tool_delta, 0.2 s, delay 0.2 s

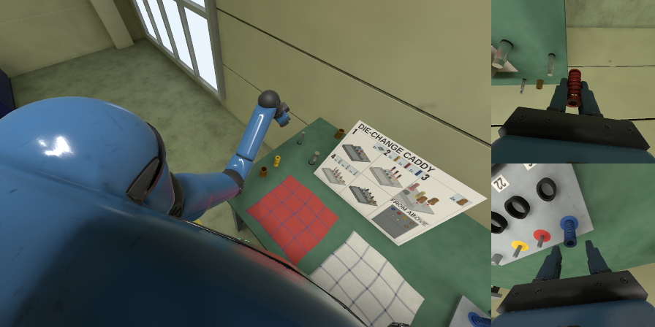R 743 665 -119, 31 94 14, -41 0 91, 47. L 176 585 607, 42 81 41, -53 -15 83, 24. Base. Camera 760, 0 84 54, 100 0 0

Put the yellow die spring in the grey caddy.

R496578468497497493502 L515561482498496494476 B500500500
